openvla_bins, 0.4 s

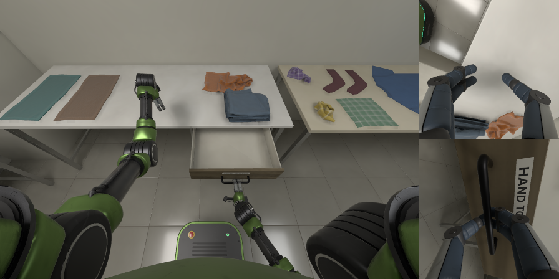R 155 248 880, -2 -66 75, 0 -75 -66, 0, tips 0 -5 143, 12 -1 143, -12 0 143. L -302 -211 905, 9 48 87, -44 -77 46, 44, tips 0 31 146, 12 -30 147, -12 -30 147. Base. Head 0 55. Camera 1552, 0 -57 -82

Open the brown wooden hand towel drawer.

128 135 123 128 128 128 0 128 128 128 128 128 128 128 128 128 128 128 128 128 128 128 89 128 128 128 128 128 128 128 128 128 128 128 128 128 128
